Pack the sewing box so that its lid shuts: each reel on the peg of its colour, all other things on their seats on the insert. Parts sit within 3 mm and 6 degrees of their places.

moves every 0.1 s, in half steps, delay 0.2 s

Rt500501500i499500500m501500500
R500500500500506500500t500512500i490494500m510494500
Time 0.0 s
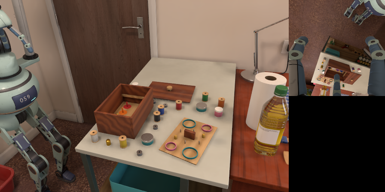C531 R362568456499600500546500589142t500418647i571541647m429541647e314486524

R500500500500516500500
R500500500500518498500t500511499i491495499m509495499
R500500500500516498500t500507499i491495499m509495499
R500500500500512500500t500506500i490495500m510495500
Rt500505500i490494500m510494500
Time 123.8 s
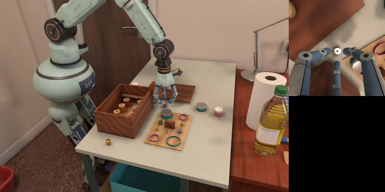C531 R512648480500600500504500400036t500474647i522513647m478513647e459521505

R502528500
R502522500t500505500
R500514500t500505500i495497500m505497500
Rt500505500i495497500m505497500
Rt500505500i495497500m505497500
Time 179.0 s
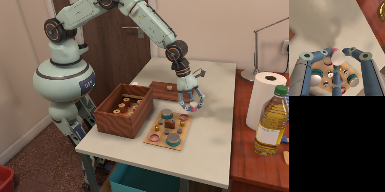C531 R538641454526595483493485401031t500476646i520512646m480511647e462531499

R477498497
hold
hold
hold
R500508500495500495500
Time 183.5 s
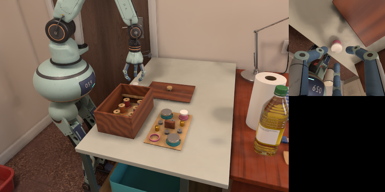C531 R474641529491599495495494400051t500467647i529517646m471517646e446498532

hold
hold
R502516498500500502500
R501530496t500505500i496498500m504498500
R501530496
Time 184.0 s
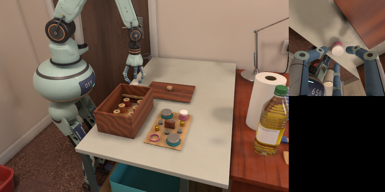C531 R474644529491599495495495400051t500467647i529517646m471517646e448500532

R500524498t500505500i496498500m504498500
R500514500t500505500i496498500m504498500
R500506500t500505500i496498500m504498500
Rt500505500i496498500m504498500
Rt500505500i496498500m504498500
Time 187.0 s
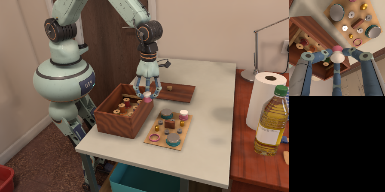C531 R492620445490599496496496400029t500479646i520512646m480512646e443508496

R518554417
R513566436
R507560465
R504550485
R502528498
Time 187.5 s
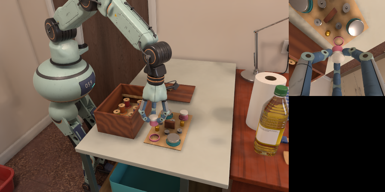C531 R497633423490599496496496400029t500479646i520512646m480512646e449529481

Ri486493494
hold
hold
R500516502496500503500
R499532504494500503500
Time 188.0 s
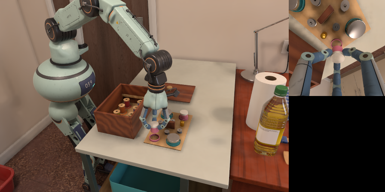C531 R497638422491599495496495400029t500479646i520512646m480512646e450534479

R499538504494500503500
R498536502
R498532502
R500524500
R500514500
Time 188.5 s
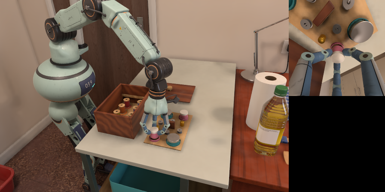C531 R497646422489599492496491400029t500479646i520512646m480512646e452538479

hold
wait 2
R500500500
R500500500500500502500t500505498i493496497m507496497
Rt500499500i499500500m501500500
Rt500498500i502501500m498501500
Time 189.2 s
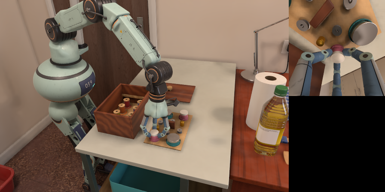C531 R497649422489599492496491400029t500479646i520512646m480512646e452540479

Rt500496500i503502500m497502500
hold
Rt500498500
Rt500498500
Rt500498500
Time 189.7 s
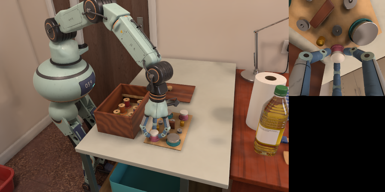C531 R497649422488599492496491400037t500475646i523514646m477514646e452540479

R502484502500502498500
R507452505500504498500i501500500
R521440517501510496500t500499500
R539456535505522491500
R551478545506530487500
R555496547506532487500
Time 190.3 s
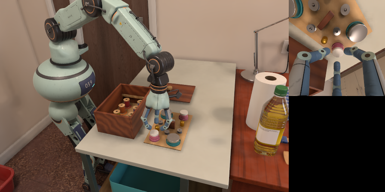C531 R500639425490599493490492401039t500472646i524514646m476514646e452535481

R548506542507528489500
R535508531505520493500
R521504519503512495500
R509502507502506498500
hold
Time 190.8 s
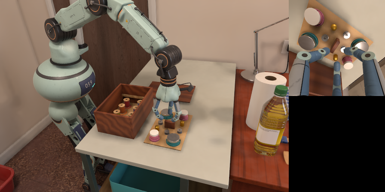C531 R512639436498600499466499406040t500472646i524514646m476514646e455534485

hold
hold
R500518498502500498500
R500536498t500505500i496497500m504497500
R498538498t500511500i491494500m509494500
R500530500t500511500i491494500
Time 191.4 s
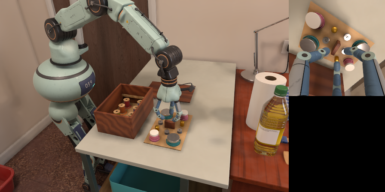C531 R513640437500600500464500407040t500472646i524514646m476514646e455536485

R500518500i493496500
R500510500t500504498i493497497m506497497
Rt500510494i486492492m514492492
Rt500517490i479487485m522487485
Rt500518490
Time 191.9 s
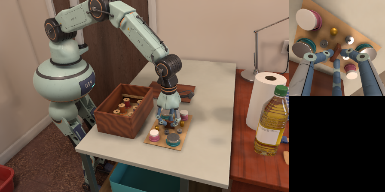C531 R513647436500600501464501407019t500483646i515509646m485509646e456540483

Rt500520489i488488491m512488491
Ri490488492m510488492
Rt500520489i490487492m510487492
hold
Ri491486492m509486492
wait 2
Rm508485491
R498498500
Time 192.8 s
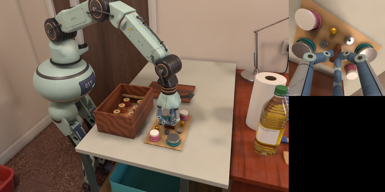C531 R513648436500600501464501407006t500484645i506506642m494506642e456540483

Ri492485492m507485492
hold
hold
R500466500i494485492m506485492
R500432500
R500406500
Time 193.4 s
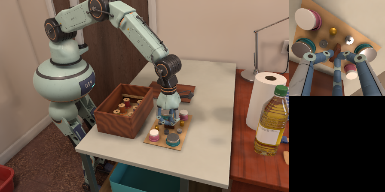C531 R512647436500600501464501407006t500484645i506506643m494506642e456540483

R498398502500498500500t500521488i495485493m505485493
R487394506
R468402515
R441428527t500522487i496485493m504484493
R420450538502500500500
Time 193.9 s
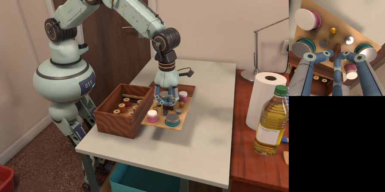C531 R510621437501600500465500406006t500483645i506505643m494505642e451525488

R409474543i497484494m503484494
R405490546
R404502546502500502500
R405508544
R407512543
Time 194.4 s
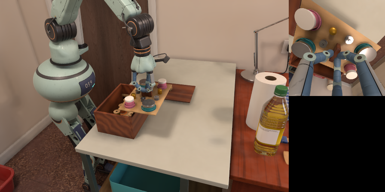C531 R488613448501600501465501406007t500483646i507505643m494505643e437504496

R417514540
R437520529t500520489i485490487m515490487
R460522518502500502500
R483512508
hold
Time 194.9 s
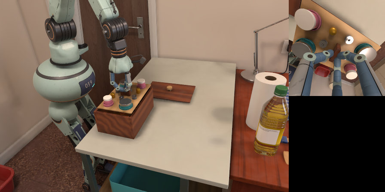C531 R466618458501600502465502406006t500483645i506506642m494506642e426494503

R500498500i486489489m514489489
hold
hold
R502502502502500498500t500519490
R505506503
R505506503
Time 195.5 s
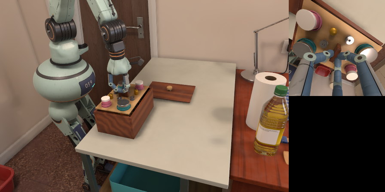C531 R465619459501600502465503406006t500484645i506506642m495506642e426494502

R502504502
R500510500
R498514500
R500510500
hold
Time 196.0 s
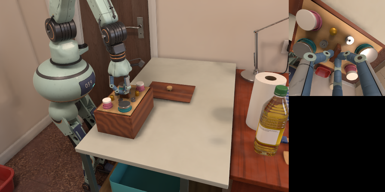C531 R466622459502600503465503406006t500484645i506506642m495506642e427495501

hold
hold
R500514500
R500528502
R500534502
R500532500
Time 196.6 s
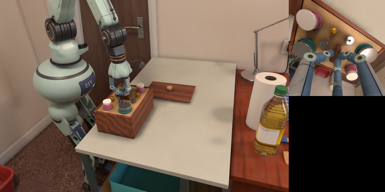C531 R466623459502600503465503406006t500484645i506506642m495506642e428496500

R498530500
R498526502
R500520500
R498516502
hold
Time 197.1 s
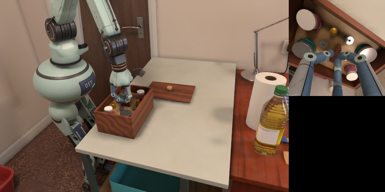C531 R466632459502600503466503406006t500484645i506506642m495506642e432500496

hold
R500500500
hold
R500502500t500515493i489491492m511491492
Rt500505498i496497498m504497498
Rt500499500i501501500m499501500
Rt500497500i503502500m497502500
Rt500497500
